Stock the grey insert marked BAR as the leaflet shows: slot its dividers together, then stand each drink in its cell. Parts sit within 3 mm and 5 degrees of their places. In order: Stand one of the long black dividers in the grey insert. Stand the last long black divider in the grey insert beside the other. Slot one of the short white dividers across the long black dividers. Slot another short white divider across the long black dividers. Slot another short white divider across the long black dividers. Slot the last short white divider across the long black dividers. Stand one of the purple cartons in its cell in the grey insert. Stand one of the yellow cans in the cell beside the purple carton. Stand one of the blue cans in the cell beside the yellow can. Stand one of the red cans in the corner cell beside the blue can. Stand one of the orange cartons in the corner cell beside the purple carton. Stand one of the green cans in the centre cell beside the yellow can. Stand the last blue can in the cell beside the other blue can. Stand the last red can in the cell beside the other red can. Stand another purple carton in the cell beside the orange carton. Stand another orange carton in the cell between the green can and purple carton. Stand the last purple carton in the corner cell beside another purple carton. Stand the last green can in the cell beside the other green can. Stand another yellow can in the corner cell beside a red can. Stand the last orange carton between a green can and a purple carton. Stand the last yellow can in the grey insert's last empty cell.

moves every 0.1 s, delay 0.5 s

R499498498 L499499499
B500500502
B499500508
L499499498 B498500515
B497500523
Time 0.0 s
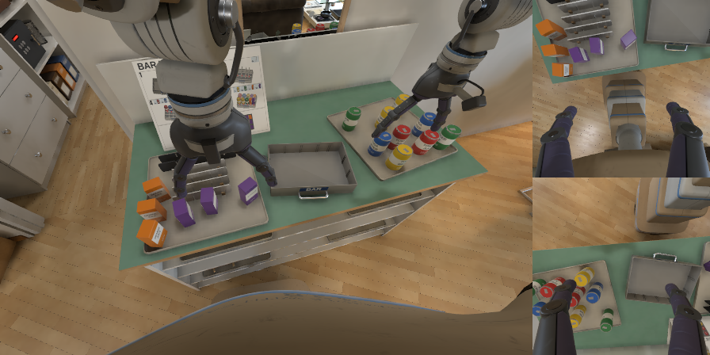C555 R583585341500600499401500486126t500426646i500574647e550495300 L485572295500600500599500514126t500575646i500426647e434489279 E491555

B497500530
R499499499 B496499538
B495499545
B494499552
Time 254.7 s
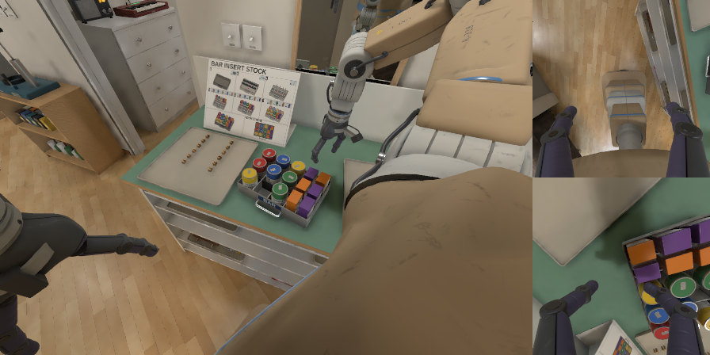C548 R559616384499600508413503451066t500458646i500540647e581511340 L446574267500600500565500576126t500575646i500426647e414499224 E450548

R576497495505522499500
R568497487504521499500
R560497480504522499500
R550498475504522499500
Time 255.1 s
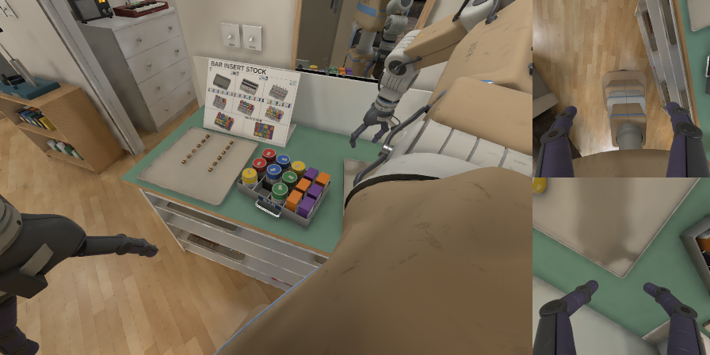C548 R596616395500599512402502481066t500458646i500540647e588517337 L446575267500600500565500576126t500575646i500426647e414500224 E450548

R542498470504522499500
R535498468504522498500
R526498466503521498500
R519498465503521499500
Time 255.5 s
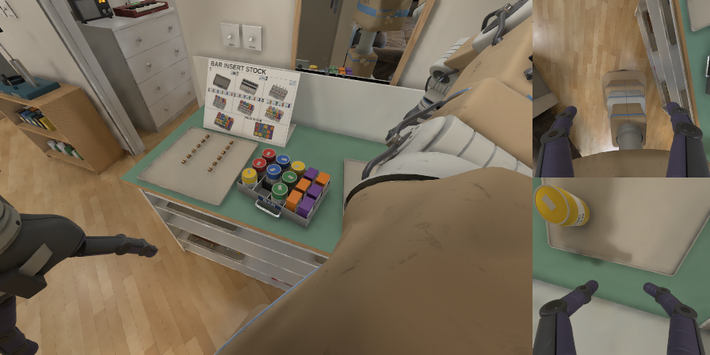C548 R626616391504598517401502514066t500458646i500540647e595521332 L446575267500600500565500576126t500575646i500426647e414500224 E450548

R512500467503520499500
R508504471503518499500
R504507480502513499500
R501507488501508499500
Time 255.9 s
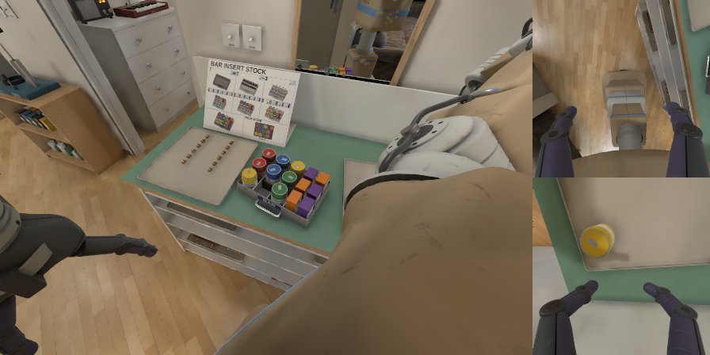C548 R641616378512597520411501545066t500458646i500540647e602519323 L446575267500600500565500576126t500575646i500426647e414500224 E450548

R500504494
hold
hold
R500498499
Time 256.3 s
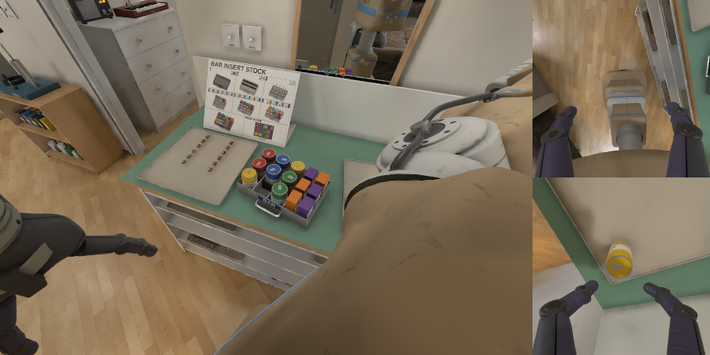C548 R646618367518596521425500566066t500458646i500540647e607517314 L446575267500600500565500576126t500575646i500426647e414500224 E450548

hold
hold
hold
R499507500
R498515502
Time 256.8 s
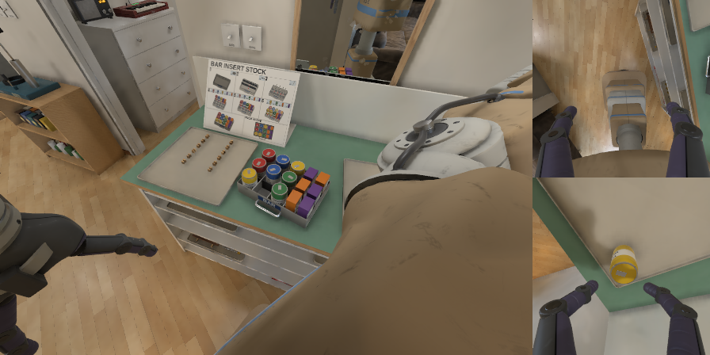C548 R646620366519596520427500569066t500458646i500540647e607517314 L446575267500600500565500576126t500575646i500426647e414500224 E450548

R498518502
R499517500
R500513498
R500507499t500506500i500494500
R500503499t500512500i500488500
Rt500512500
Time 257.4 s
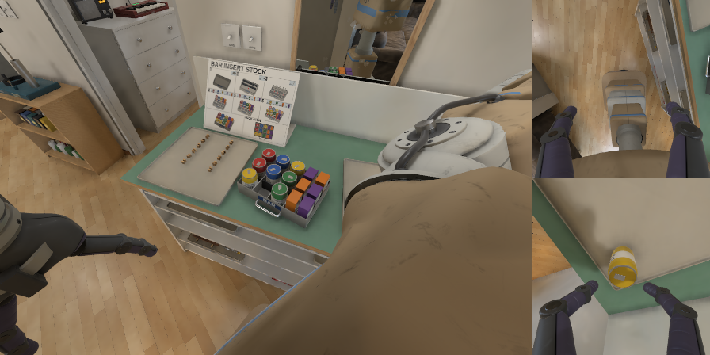C548 R645625367519596520427500569066t500458646i500540647e607521316 L446575267500600500565500576126t500575646i500426647e414500224 E450548

Rt500504499i500494499
Rt500506498i500489497
Rt500511497i500482495
R500496498
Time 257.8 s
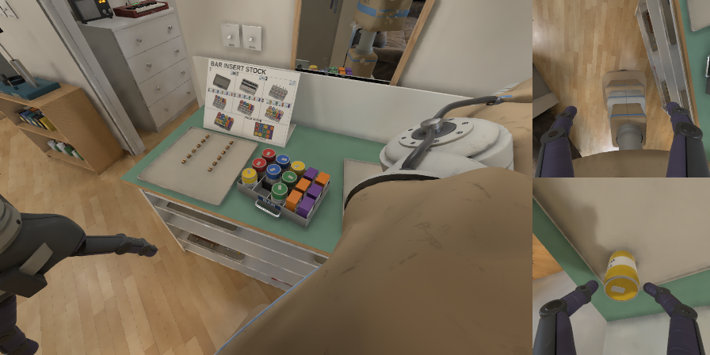C548 R645630367519596520427500568060t500461646i500538647e607525317 L446575267500600500565500576126t500575646i500426647e414500224 E450548

R500489498t500513497i500482496
R500479498
R499463499500500501500
R496450499500498501500t500513497
R482448503500489500500
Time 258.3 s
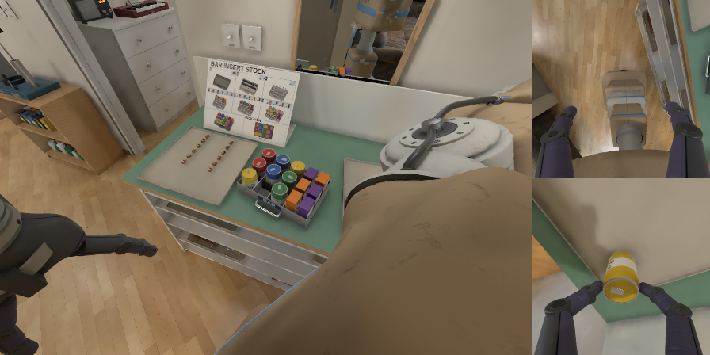C548 R645630367519596520427500569048t500467646i500531646e607524317 L446575267500600500565500576126t500575646i500426647e414500224 E450548

R467456507500479500500
R457470511500473501500
R450481513500470501500
R445490513500468501500
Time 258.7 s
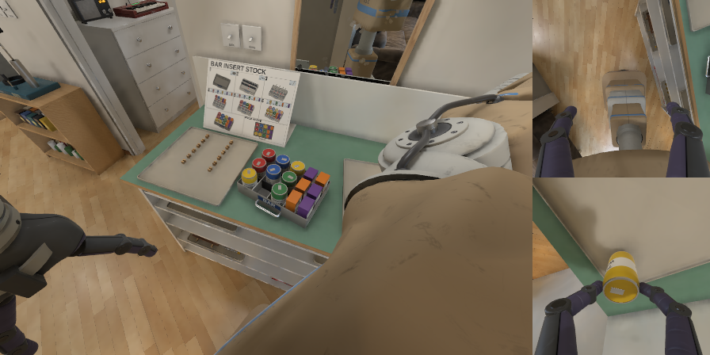C548 R645619367519596520427500568047t500467646i500531646e606514313 L446575267500600500565500576126t500575646i500426647e413500224 E450548

R442496512500468501500
R438498511500468501500
R435498510500468501500
R431498508500468501500
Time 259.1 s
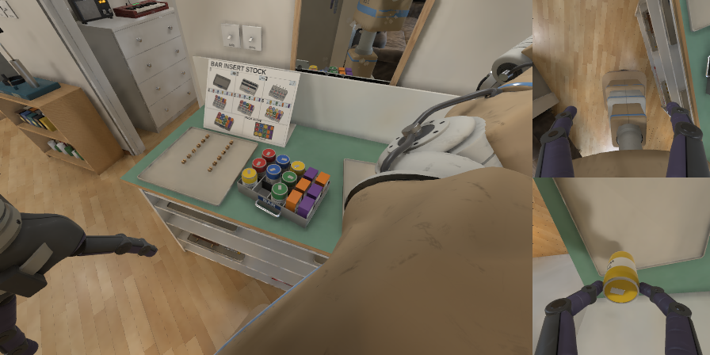C548 R630603371512596525409501541047t500467646i500531646e602502310 L446575267500600500565500576126t500575646i500426647e414500224 E450548

R429498505500468501500
R426498502500469501500
R424498498500469501500e483500522
R422498493500468501500e481501523
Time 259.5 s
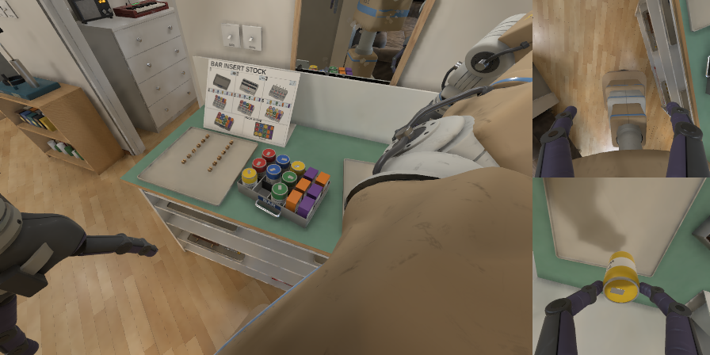C548 R604602377499596527400501495047t500467646i500531646e597498314 L446575267500600500565500576126t500575646i500426647e414500224 E450548

R423497489500468501500e480504524
R424497485500468501500e479506525
R426497482500468501500e476507526
R428498479500469501500e469506527
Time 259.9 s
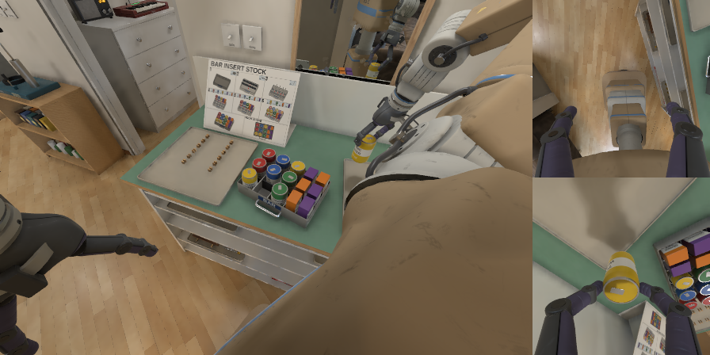C548 R572602380487596523414500449047t500467646i500531646e591497322 L446575267500600500565500576126t500575646i500426647e414500224 E450548

R431498477500469501500e462503525
R436499476500470501500e458502522
R445502478500473501500e458501517
R463505484500481502500e468503512
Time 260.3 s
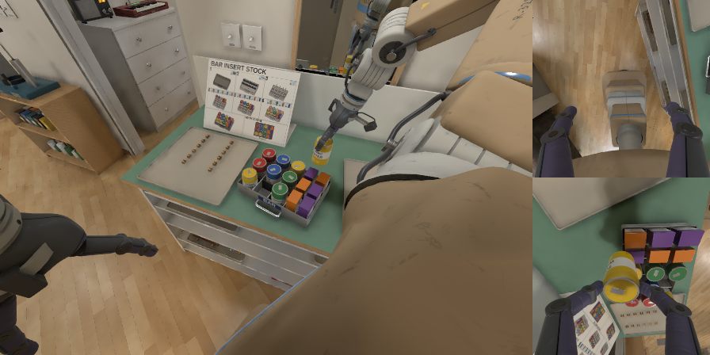C548 R538602375477596514448500414047t500467646i500531646e581499332 L446575267500600500565500576126t500575646i500426647e414499224 E450548

R479506490500489502500
R492503496
hold
hold
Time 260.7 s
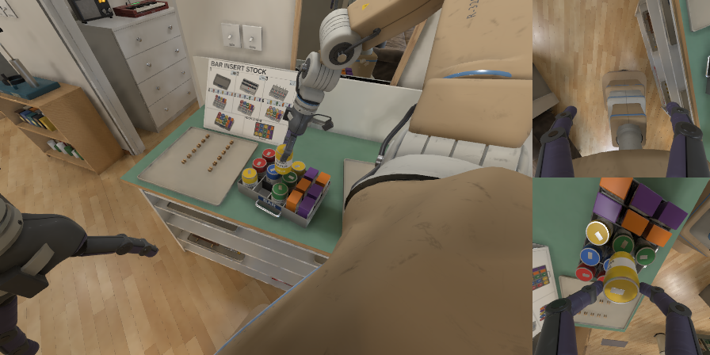C548 R509603365474597502491500400047t500468646i500531646e563499342 L446575267500600500565500576126t500575646i500426647e415499224 E450548

hold
hold
hold
R500498499
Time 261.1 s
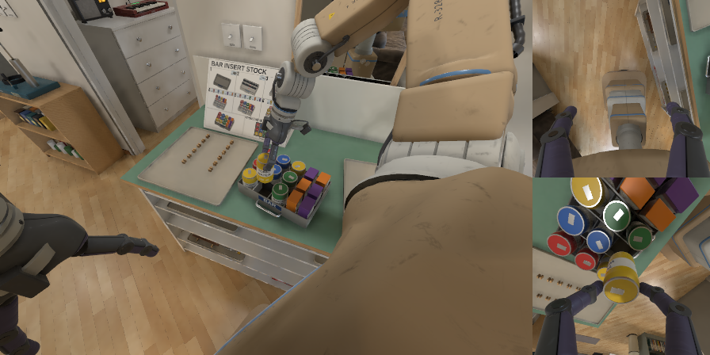C548 R501606361473596498506500400047t500467646i500531646e559500344 L446575267500600500565500576126t500575646i500426647e415499224 E450548

hold
hold
R499502499
R498507499501499499500
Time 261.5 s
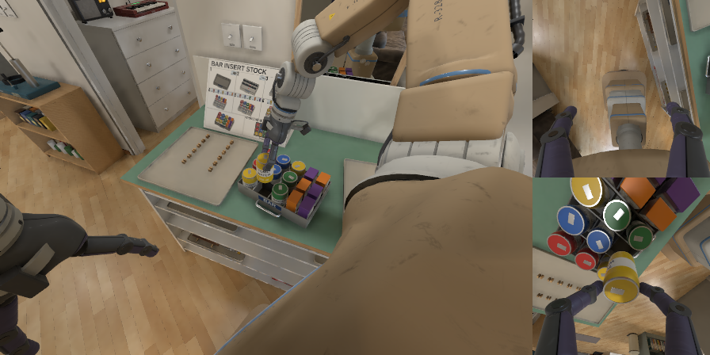C548 R501606362472596498506500400047t500467646i500531646e559500344 L446575267500600500565500576126t500575646i500426647e415499224 E450548

R499513498
R500517498
R501519499
R500519499
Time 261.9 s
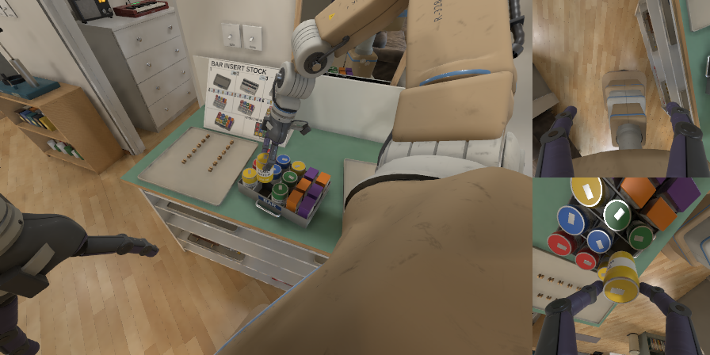C548 R501606362472596498506500400047t500467646i500531646e558501344 L446575267500600500565500576126t500575646i500426647e415499224 E450548

R500519498
R501518498
R501517499
R500516499
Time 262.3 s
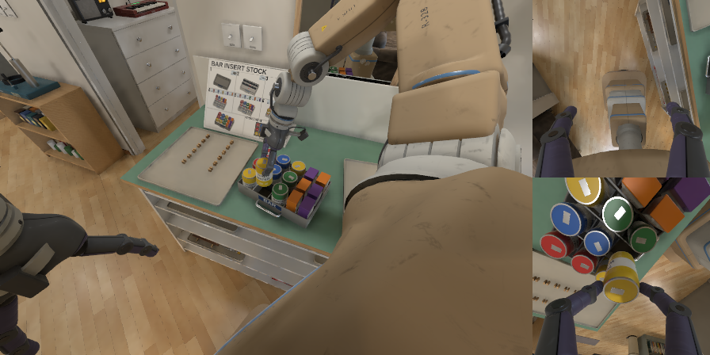C548 R500613362473596498507500400047t500467646i500531646e555505347 L446575267500600500565500576126t500575646i500426647e415499224 E450548

R500515498
R501511498
R501506498
hold
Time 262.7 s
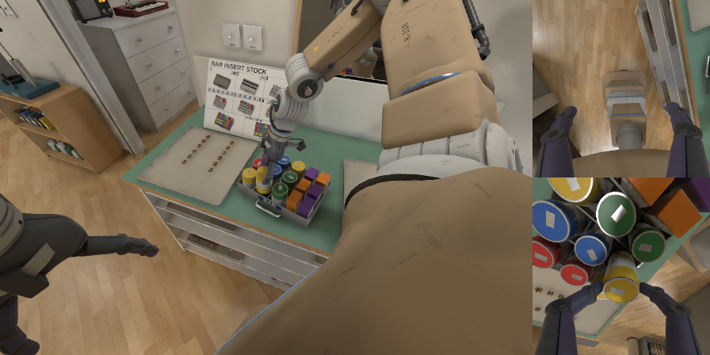C548 R500622362473596499507500400047t500467646i500531646e552511350 L446575267500600500565500576126t500575646i500426647e415499224 E450548

hold
hold
hold
R500500499
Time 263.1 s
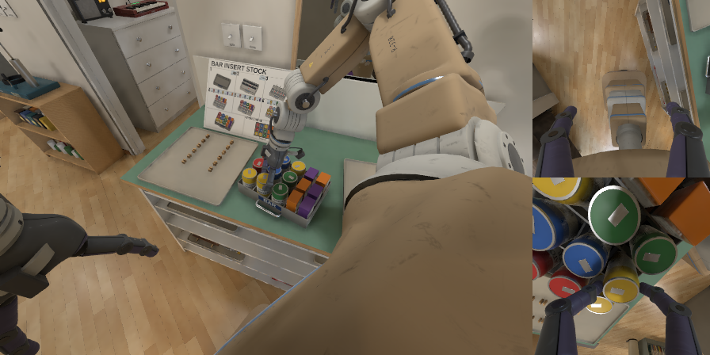C548 R500629362473596498507500400047t500467646i500531646e550515352 L446575267500600500565500576126t500575646i500426647e415499224 E450548

R499503499t500510498i500486497
R499502499t500503499i500495499
Rt500499500i500501500
Rt500497500i500503500
Rt500495500i500505500
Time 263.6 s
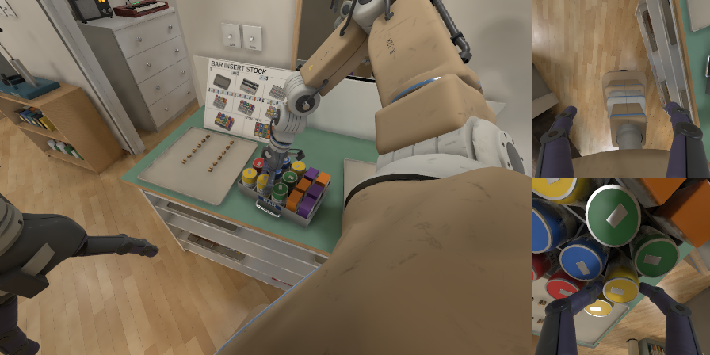C548 R500630362473596499507500400047t500467646i500531646e550515352 L446575267500600500565500576126t500575646i500426647e415499224 E450548

hold
hold
Ri500502500
R500497499
